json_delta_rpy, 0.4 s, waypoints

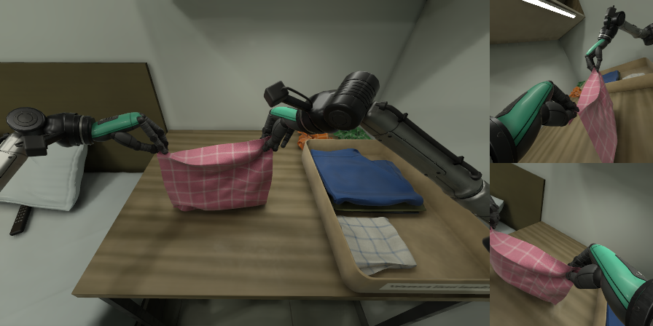R 528 -51 1015, 10 33 -94, 97 16 16, 0, tips 15 46 123, 22 54 127, 2 49 125, -12 47 122, -28 49 109. L 525 200 1008, 10 -60 -80, -47 68 -57, 0, tips 13 -44 124, 22 -48 125, 5 -49 127, -13 -47 122, -27 -49 109. Base. Head 0 32. Camera 154 0 1283, 76 0 -65, 0 -100 0

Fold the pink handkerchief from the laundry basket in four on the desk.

{"right": {"position": {"x": -43.6, "y": -0.1, "z": -35.2}, "rotation": {"roll": -1.3, "pitch": 4.9, "yaw": -0.1}, "thumb": {"thumb_x": 4.9, "thumb_y": 33.3, "thumb_z": -19.8}, "index": {"index_x": -3.6, "index_y": -25.3, "index_z": -12.3}, "middle": {"middle_x": 2.6, "middle_y": -10.8, "middle_z": -5.3}, "little": {"little_x": 0.8, "little_y": 0.7, "little_z": -0.1}}, "left": {"position": {"x": -42.9, "y": 0.3, "z": -34.5}, "rotation": {"roll": 0.2, "pitch": 0.3, "yaw": 0.6}, "thumb": {"thumb_x": 7.1, "thumb_y": -35.9, "thumb_z": -21.3}, "index": {"index_x": -4.0, "index_y": 21.4, "index_z": -10.9}, "middle": {"middle_x": 0.4, "middle_y": 13.4, "middle_z": -8.2}, "ring": {"ring_x": 0.0, "ring_y": 0.1, "ring_z": 0.0}, "little": {"little_x": 0.0, "little_y": -0.5, "little_z": 0.0}}, "base": {"forward": 0.0, "left": -0.6, "turn_left": 0.0}}
